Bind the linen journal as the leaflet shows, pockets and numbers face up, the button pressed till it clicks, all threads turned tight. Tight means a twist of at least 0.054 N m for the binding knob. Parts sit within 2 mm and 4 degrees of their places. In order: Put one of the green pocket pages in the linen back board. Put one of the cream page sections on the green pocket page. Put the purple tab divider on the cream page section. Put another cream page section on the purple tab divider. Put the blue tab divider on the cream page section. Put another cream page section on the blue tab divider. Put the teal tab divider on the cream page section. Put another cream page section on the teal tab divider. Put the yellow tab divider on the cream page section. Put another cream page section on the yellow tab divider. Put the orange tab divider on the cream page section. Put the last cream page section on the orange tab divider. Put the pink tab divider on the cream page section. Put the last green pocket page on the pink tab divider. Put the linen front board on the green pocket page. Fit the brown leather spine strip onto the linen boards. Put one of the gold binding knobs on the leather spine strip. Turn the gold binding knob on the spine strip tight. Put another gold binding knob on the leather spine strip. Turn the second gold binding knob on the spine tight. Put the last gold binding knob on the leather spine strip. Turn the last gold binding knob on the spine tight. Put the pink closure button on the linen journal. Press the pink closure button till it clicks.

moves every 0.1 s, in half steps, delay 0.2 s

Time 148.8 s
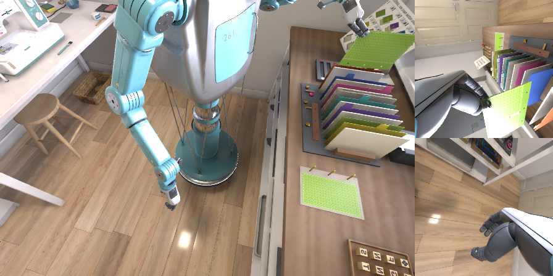C557 R454712310448584517550546427040t515519625i521574625m504575626e432614363 L644594429577561482524499597000t515459623i518448625m504448624e572597507

L481452505
L489474504
hold
hold
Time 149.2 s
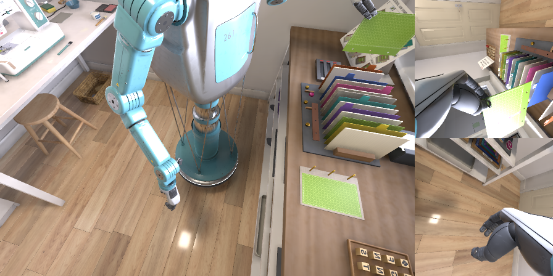C557 R454712310448584517550546427040t515519625i521574625m504575626e432614363 L640580430577561482524499597000t515459623i518448625m504448624e579591508

hold
B500498498
B502491493
B504481485
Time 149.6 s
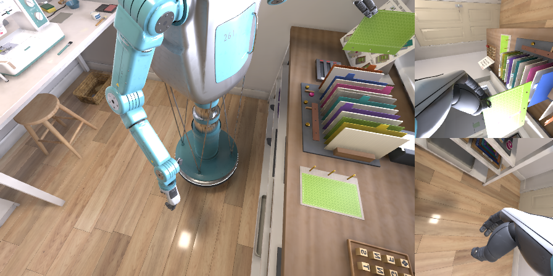C557 R454712310448584517550546427040t515519625i521574625m504575626e432614363 L640580430577561482524499597000t515459623i518448625m504448624e579591508

Lt502477489 B506471476
B507461469
B508453463
B509447458
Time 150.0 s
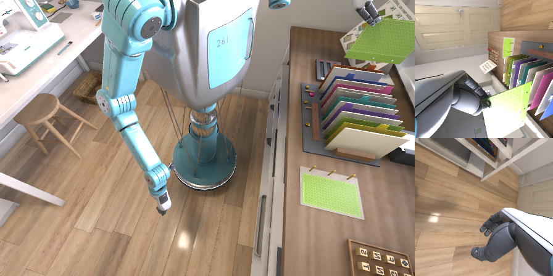C557 R443712304449584520546546424040t515519625i521574625m504575626e426614359 L635580414576561477530499595000t514459623i518448625m504448624e579591498

B510443454
B511439451
B511437449
B511436448
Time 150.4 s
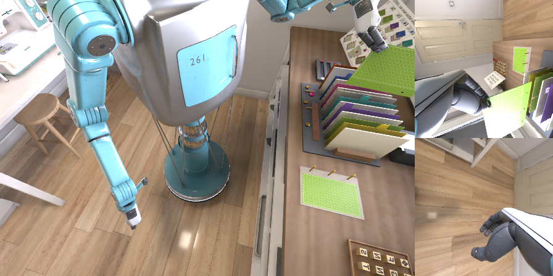C557 R411712290453584527534546418040t515519625i521574625m504575626e400614346 L618580368571561466544499590000t514459623i518448625m504448624e575591457

B510437449
B510440452
B510445455
Lt502477490i502517492 B509450460
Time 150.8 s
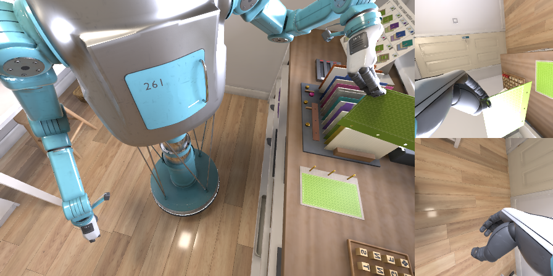C557 R380712282457584534522546414040t515519625i521574625m504575626e381614340 L596580330566561456556499583000t514459623i518448625m504448624e568591429

B508457466
B506466472
B505475479
B503485487
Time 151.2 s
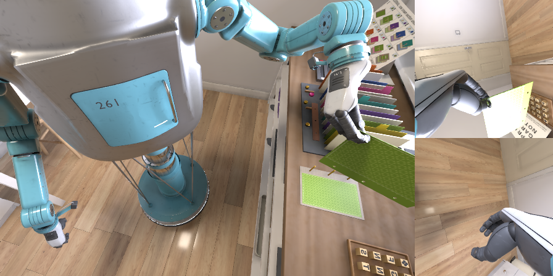C557 R351712278462584539511546412040t515519625i521574625m504575626e356614335 L571580298560561448566499575000t514459624i519448625m504448624e554591395

hold
hold
hold
hold
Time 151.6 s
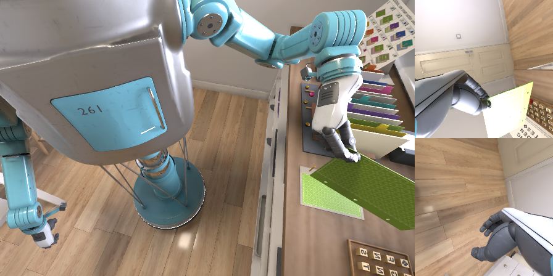C557 R346712278463584540508546412040t515519625i521574625m504575626e353614335 L567580293558561447568499573000t514459624i519448625m504448624e552591391

hold
hold
hold
L501518498508498496500
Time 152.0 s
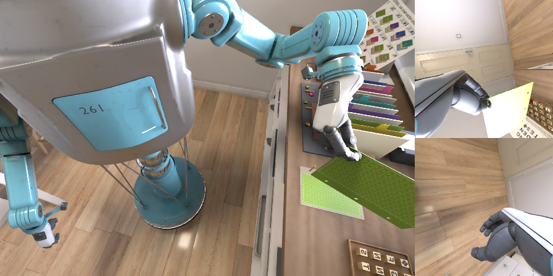C557 R346712278463584540508546412040t515519625i521574625m504575626e353614335 L567580293558561447568499573000t514459624i519448625m504448624e552591391

L501536496518496491500t501477489
L501552493524494486500
L502564491528494484500
L500570490531494484500
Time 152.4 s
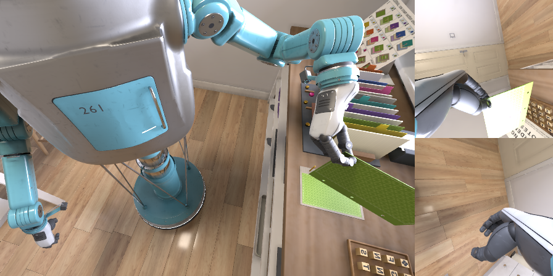C557 R346712278463584540508546412040t515519625i521574625m504575626e353614335 L567587293563563455566487574000t514459624i519448625m504448624e554588391

L502570488532494483500
L502570491532492483500
L504570493532492483500e528478453
L504570493533492485500e514506445
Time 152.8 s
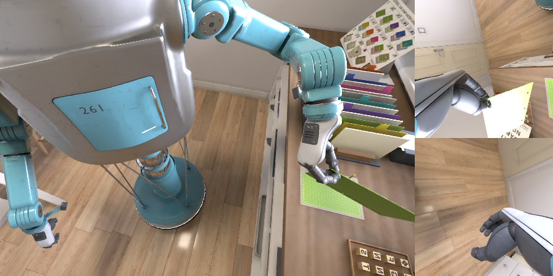C557 R346712278463584540508546412040t515519625i521574625m504575626e353614335 L568603291573563474558461571000t514459624i519448625m503448624e561580386

L504572493533494485500e500532440
L502574491531494484500
L501574493532494483500
L501572493534494484500
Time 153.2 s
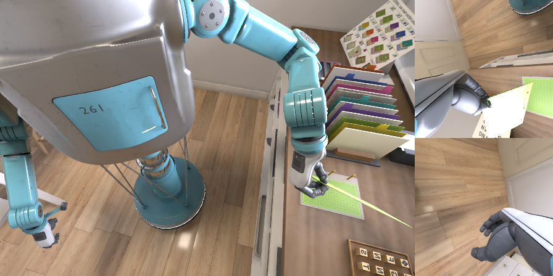C557 R346712278463584540508546412040t515519625i521574625m504575626e353614335 L570616291581558491550441563000t514459624i519448625m503448624e563582376

L502572491533494485500
L504572493531492484500
L502574494532492483500
L502574494532494483500
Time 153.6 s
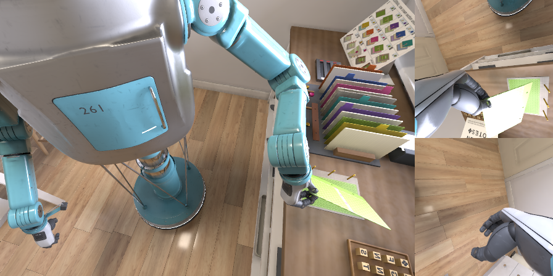C557 R346712278463584540508546412040t515519625i521574625m504575626e353614335 L571634289588546511536419546000t514459624i519448625m503448624e556595360

L505574494531494484500
L507572495531494484500
L507570498531494484500
L506558499524494486500
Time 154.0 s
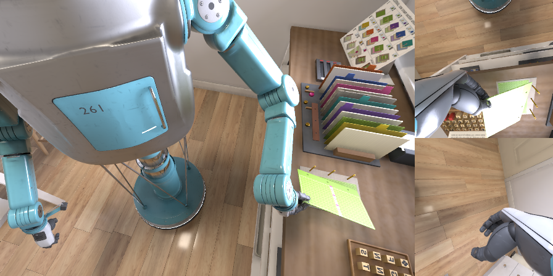C557 R346712278463584540508546412040t515519625i521574625m504575626e353614335 L572647289592532524525408529000t514459624i519448625m503448624e551600351

L503542500518496491500
L500522500t500477490m501506497
hold
L502500501500500500500
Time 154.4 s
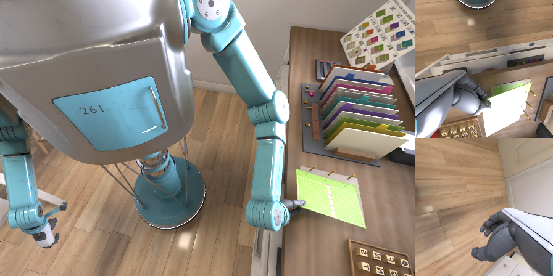C557 R346712278463584540508546412040t515519625i521574625m504575626e353614335 L573658289593519532515402513000t514459624i519448625m504448624e542604340

L502500501
hold
L502500501498500499500
L512492507495498493500
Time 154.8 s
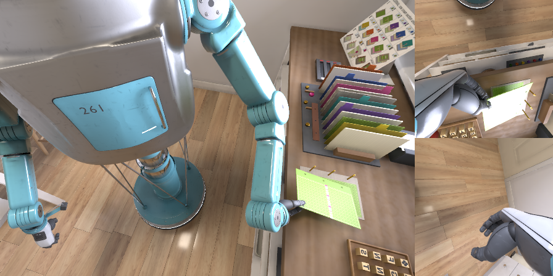C557 R346712278463584540508546412040t515519625i521574625m504575626e353614335 L573658289593519532515402513000t513459624i519448625m504447625e543604340

L524486515493496486500
L535480521490492481500
L539480524488492480500
L546486530491494485500
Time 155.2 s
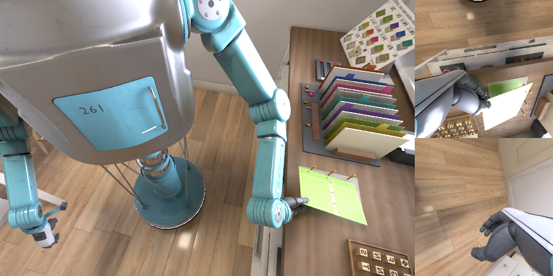C557 R346712278463584540508546412040t515519625i521574625m504575626e353614335 L577656291593514534508402517000t513459624i519448625m504447625e544604342

L546498530496498492500
L532516518
L512530507
L502522501
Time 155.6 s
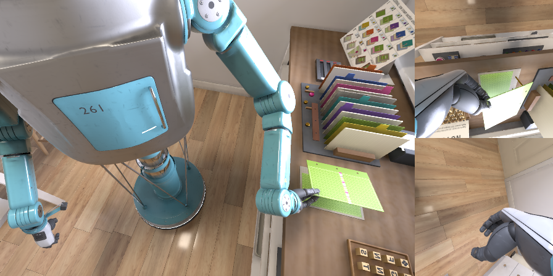C557 R346712278463584540508546412040t515519625i521574625m504575626e353614335 L587655297593507536499403523000t513459624i519449625m504447625e548602348

hold
L500500500
hold
L500502500
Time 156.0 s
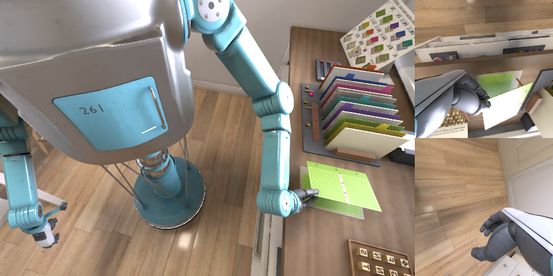C557 R346712278463584540508546412040t515519625i521574625m504575626e353614335 L587657298593507536499403523000t513459624i519449625m504447625e547603348

L499510502
L499516502500500497500
L499516502
L499516502498500499500
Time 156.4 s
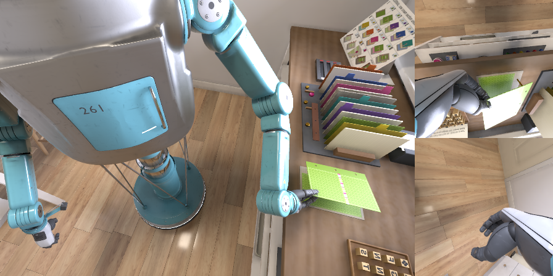C557 R346712278463584540508546412040t515519625i521574625m504575626e353614335 L587659298593507536498403523000t513459624i519449625m504447625e547603348

L498516499
L500516500497500500500t502476489m501507496
L499516502492500501500
L501518506487500503500
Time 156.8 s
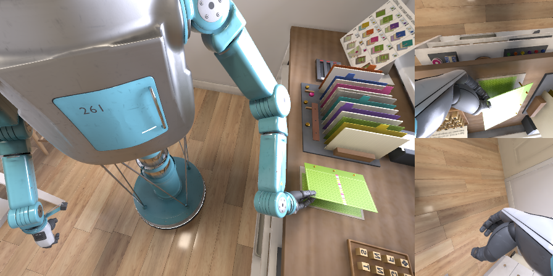C557 R346712278463584540508546412040t515519625i521574625m504575626e353614335 L587662298593506536497403524000t513459624i519449625m504447625e545604347

L503518505486502504500
L502516504489502504500
L500508503493500502500i501515493m500508496
hold
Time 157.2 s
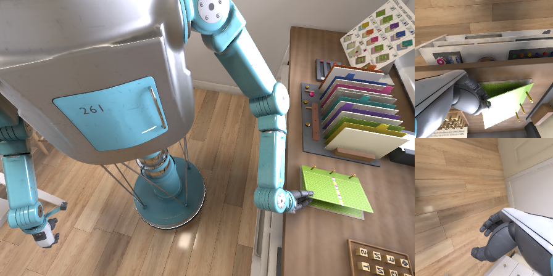C557 R346712278463584540508546412040t515519625i521574625m504575626e353614335 L587666299593511535500405532000t513459624i519449625m505447624e545605349

hold
Lt502482492i501513494m500506497
Lt500494498i501504499m500502499
Lt500501500i500499500m500499500
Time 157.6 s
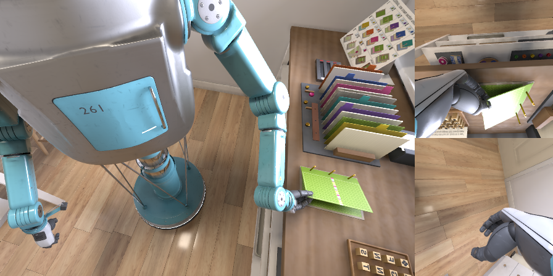C557 R346712278463584540508546412040t515519625i521574625m504575626e353614335 L587667299593513535500406534000t513459624i519449625m504447624e545605351

Lt500501500
Lt500501500i499498500m500498500
Lt500502500i499498500m500497500
Lt500504500i500494500m500495500
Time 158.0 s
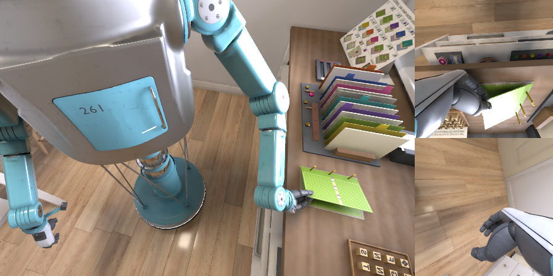C557 R346712278463584540508546412040t515519625i521574625m504575626e353614335 L587667299593513535500406534001t513462624i519447625m504445625e545605351

Lt501504500i501495500
Li502496500
Li502498500
Lt501501500
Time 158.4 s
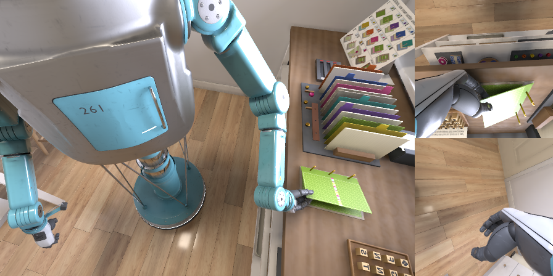C557 R346712278463584540508546412040t515519625i521574625m504575626e353614335 L587667299593512535500406534010t514466624i519441625m504441625e545605351

Lm500499500
hold
hold
L485500493
L469500485
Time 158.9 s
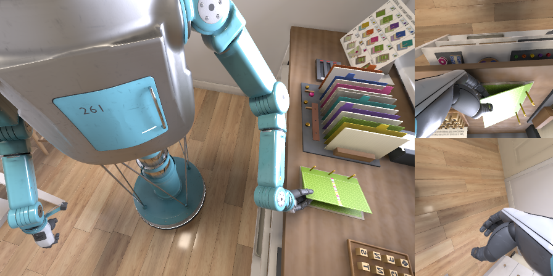C557 R346712278463584540508546412040t515519625i521574625m504575626e353614335 L587667299593513535500406534012t515466624i521440625m504439625e545605351

L460498480
L460494480
L461490481
L466490485
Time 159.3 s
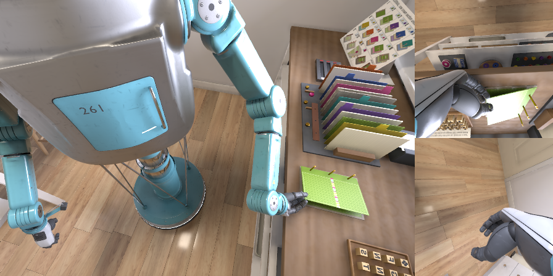C557 R346712278463584540508546412040t515519625i521574625m504575626e353614335 L580667296593513535500406534012t515466624i521440625m504439625e543606348

L479494491
L493498496
hold
hold
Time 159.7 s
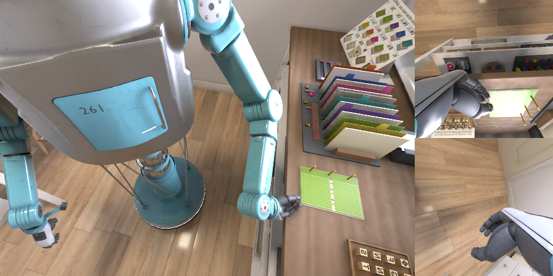C557 R346712278463584540508546412040t515519625i521574625m504575626e353614335 L574665293593513535500406534012t515466624i521440625m504439625e541607346

Le492506504
Le476518511
Le460528514
Le455530515
Le451530512
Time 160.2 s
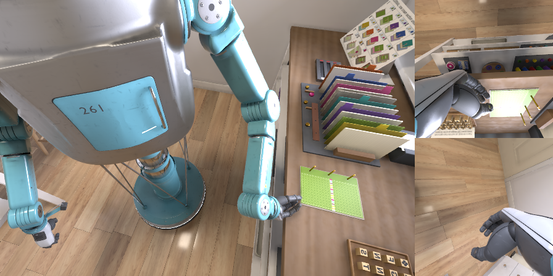C557 R346712278463584540508546412040t515519625i521574625m504575626e353614335 L575665293593513535500406534012t515466624i521440625m504439625e536611348

Le448528507
Le445524504
L498500499e443522500
Le441518496
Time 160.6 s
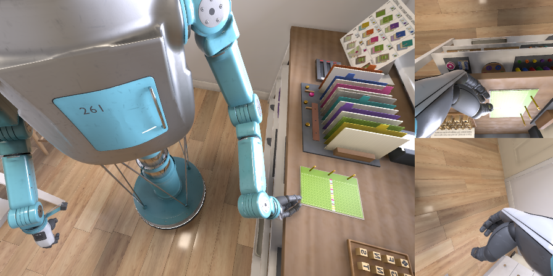C557 R346712278463584540508546412040t515519625i521574625m504575626e353614335 L575665293593513535500406534012t515466624i521440625m504439625e528615349

Le441516493
L499500502e458510494
hold
hold
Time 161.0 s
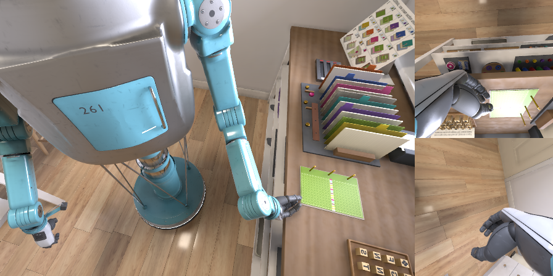C557 R346712278463584540508546412040t515519625i521574625m504575626e353614335 L575665293593513535500406534012t515466624i521440625m504439625e515619348

hold
L512476507493502502500e522498523
L525452517486502504500e537498546
L537434530481502508500
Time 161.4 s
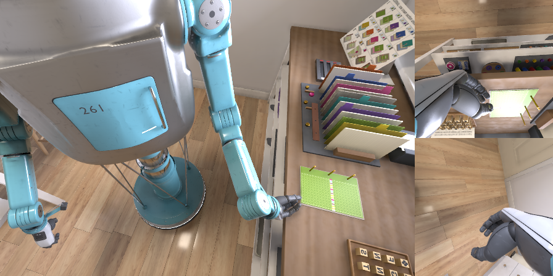C557 R346712278463584540508546412040t515519625i521574625m504575626e353614335 L574665293593513535500406534012t515466624i521440625m504439625e513620348

L548424536477504509500
L555420540475504508500
L557420544475504508500
L557420544475504508500
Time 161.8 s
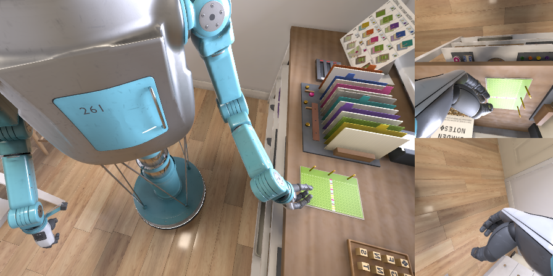C557 R346712278463584540508546412040t515519625i521574625m504575626e353614335 L583650300593524529507413549012t515466624i521440625m504439625e523619364

L558420542474504507500
L560422544474504507500
L561424545475504508500
L559424545475504508500e526476534
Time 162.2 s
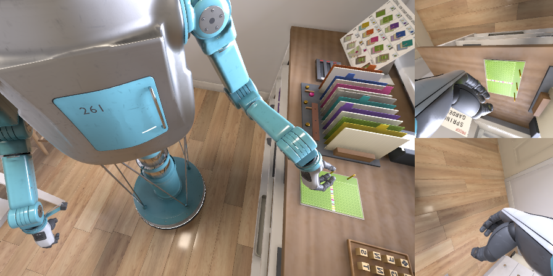C557 R346712278463584540508546412040t515519625i521574625m504575626e353614335 L594635308592533522513423562012t515466624i521440625m504439625e529615373

L555426543475504508500
L546442535479502506500
L535458526486502504500
L520478514
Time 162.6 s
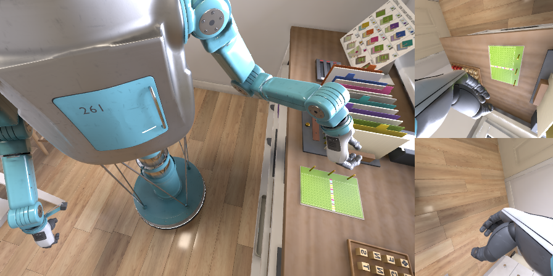C557 R346712278463584540508546412040t515519625i521574625m504575626e353614335 L607619317590542511520437575012t515466624i521440625m504439625e535610381

hold
L500500500500500500500
hold
hold
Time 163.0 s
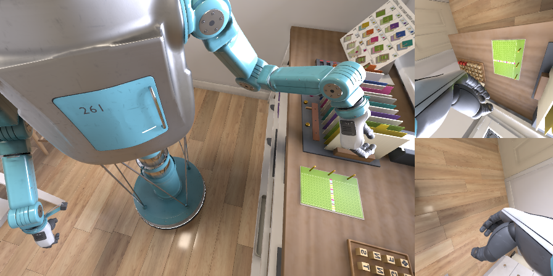C557 R346712278463584540508546412040t515519625i521574625m504575626e353614335 L612613320589545507522443579012t515466624i521440625m504439625e538607383

B499501501
B494506508
B484515521
B472524534
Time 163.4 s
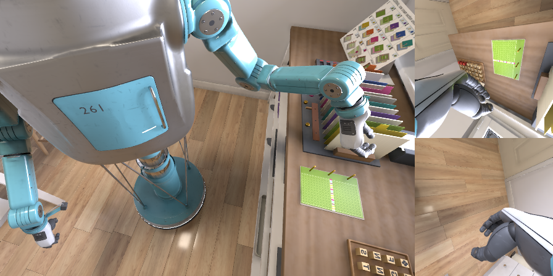C557 R347712278463584540509546412040t515519625i521574625m504575626e353614335 L612613321589545508522443579012t515466624i521440625m504439625e538607384

B463532544
B459535550
B459535550
B463532546
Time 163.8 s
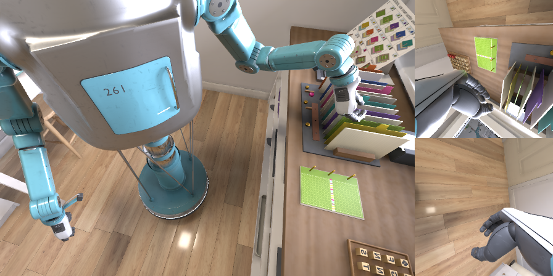C557 R361712285458584535519546413040t515519625i521574625m504575626e360614341 L620613358588545518513443581012t515466624i521440625m504439625e539607407

B471526537
B481517525
B492507511
hold
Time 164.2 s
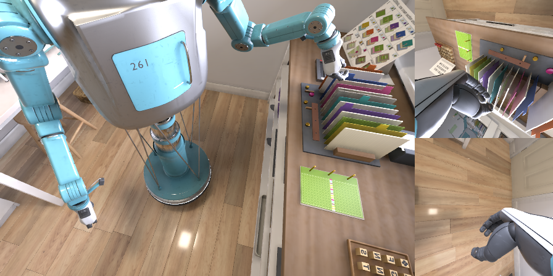C557 R378711296454584529531546417040t515519625i521574625m504575626e370614352 L624614404584545529502443582012t515466624i521440625m504439625e536607446

hold
hold
hold
hold
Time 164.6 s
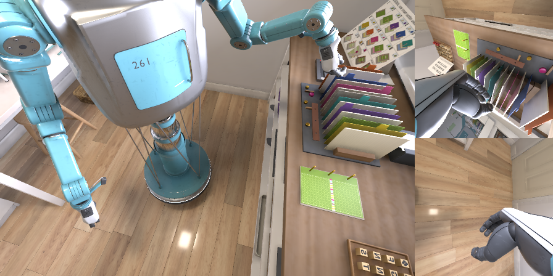C557 R378712295454584529531546417040t515519625i521574625m504575626e370614352 L624613404584545530501443582012t515466624i521440625m504439625e536608446

hold
L513508519492502501500
L527518540483502502500
L537528559475504503500
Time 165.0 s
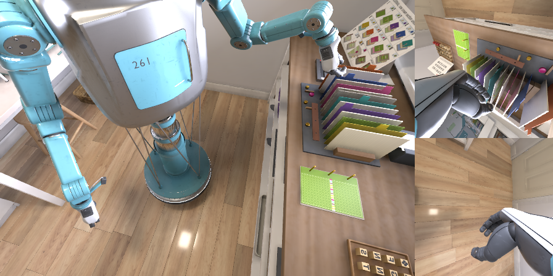C557 R378712295454584529531546417040t515519625i521574625m504575626e370614352 L624613404584545529502443582012t515466624i521440625m504439625e536608446

L547534569470504502500
L552538576467504502500e493496512
L552540576466504501500e506494505
L551542573466504501500e520488501
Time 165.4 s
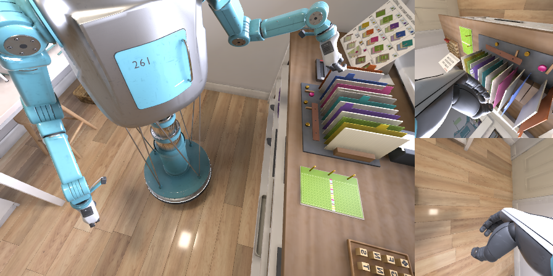C557 R378712295454584529531546417040t515519625i521574625m504575626e370614352 L633620418584551518505460592012t515466624i521440625m504439625e533607451

L549542566467504502500e534484497
L540538549475504503500
L530534530483502502500
L516520515492500501500
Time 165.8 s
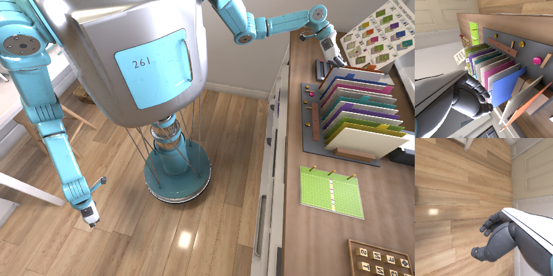C557 R378712295454584529531546417040t515519625i521574625m504575626e370614352 L644629432584555501508485598012t515466624i521440625m504439625e537604451

hold
hold
hold
hold
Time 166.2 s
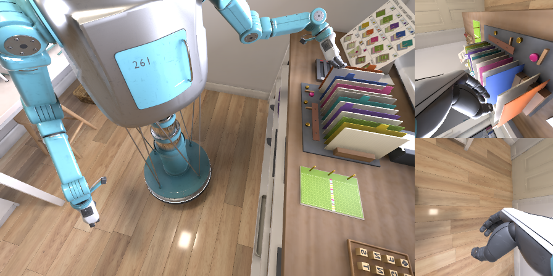C557 R378712295454584529531546417040t515519625i521574625m504575626e370614352 L647633435583555498509491599012t515466624i521440625m504439625e542602449

hold
L500500497
hold
L500500497
hold
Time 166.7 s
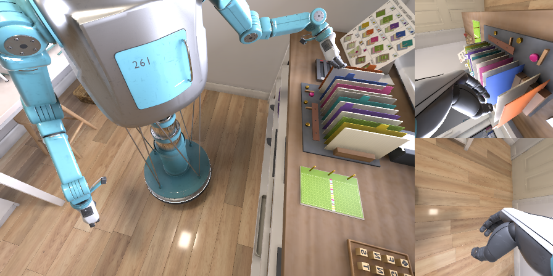C557 R378712295454584529531546417040t515519625i521574625m504575626e370614352 L647633434583555498509490599012t515466624i521440625m504439625e542602449

hold
hold
L502518507497502500500
L503534513494502501500
L502536510
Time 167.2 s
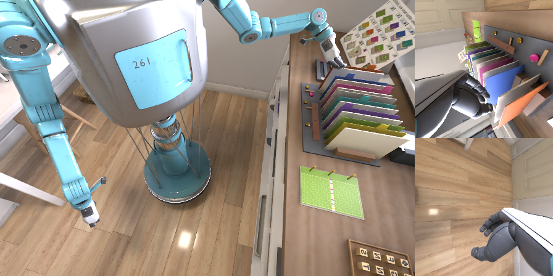C557 R378712295454584529531546417040t515519625i521574625m504575626e370614352 L647633434583555498509490599012t515466624i521440625m504439625e542602449

L499532504
L499528502
L500524500
L501514498
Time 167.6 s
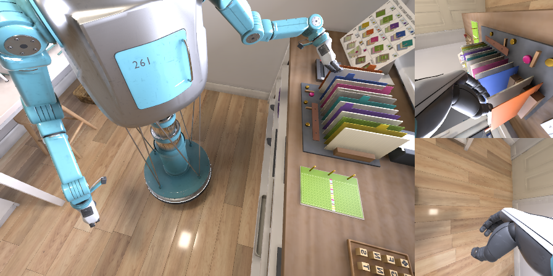C557 R378712295454584529531546417040t515519625i521574625m504575626e370614352 L647640436583555496510493599012t515466624i521440625m504439625e543602448

L500506500
hold
Lt500498500i501501500m500502500
Lt500496500i501504500m500504500
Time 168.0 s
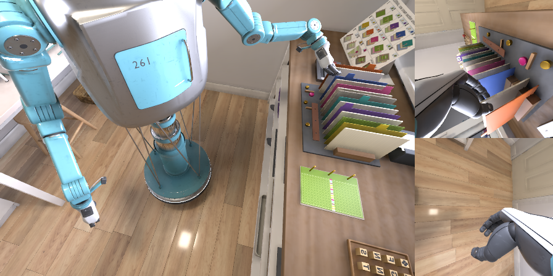C557 R378712295454584529531546417040t515519625i521574625m504575626e370614352 L647643436583555496510493599011t515466624i521440625m504439625e544603447

hold
Lt500496500i500504500m500504500
Lt500496500i500504500m500504500
Lt500496500i500504500m500504500
Lt501500500i499500500m500499500
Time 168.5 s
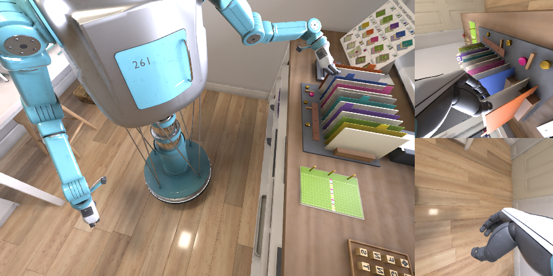C557 R378712295454584529531546417040t515519625i521574625m504575626e370614352 L647643436583556496510493599004t515462624i522444625m504443625e544603447

Lt501488495i499506497m500502498
Lt503477489i499514493m500506496
Lt504470485i499520490m500510495
Li498519491
